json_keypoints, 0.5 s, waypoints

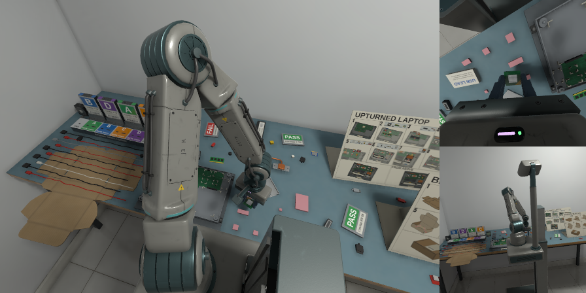R -70 -280 84, 0 0 -100, 93 -37 0, 34. Base. Head -74 49. Camera -56 75 771, 18 -64 -75, -96 -27 0
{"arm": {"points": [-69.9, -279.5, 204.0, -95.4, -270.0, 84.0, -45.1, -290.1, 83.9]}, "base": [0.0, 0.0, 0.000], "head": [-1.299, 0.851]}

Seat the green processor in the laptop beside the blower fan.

{"arm": {"points": [15.8, -308.2, 204.9, -6.0, -316.8, 84.7, 39.2, -300.1, 85.0]}, "base": [-0.3, 0.0, 0.000]}
